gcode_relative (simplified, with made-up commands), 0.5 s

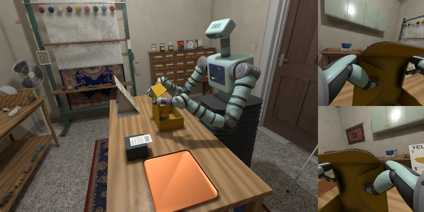R 559 -85 191, 12 86 -50, 97 2 26, 19, tips 13 25 104, 18 56 105, 4 56 104. L 564 53 190, 6 -86 -50, -96 8 -26, 21, tips 13 -22 104, 17 -55 105, 4 -56 104. Base. Camera 788 1000 576, -22 -90 -39, -96 26 -6

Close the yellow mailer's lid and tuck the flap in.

T1 G91 G1 X0.0 Y0.0 Z0.0 A0.0 B0.0 C0.0 S14.8
T1 M100 (thumb) -0.5 -1.8 0.9
T1 M100 (index) 0.1 0.3 0.1
T2 G91 G1 X0.0 Y0.0 Z0.0 A0.0 B0.0 C0.0 S10.8
T2 M100 (thumb) 0.0 0.9 1.1
T2 M100 (index) 0.3 2.1 -0.1
T2 M100 (middle) 0.0 2.3 0.2
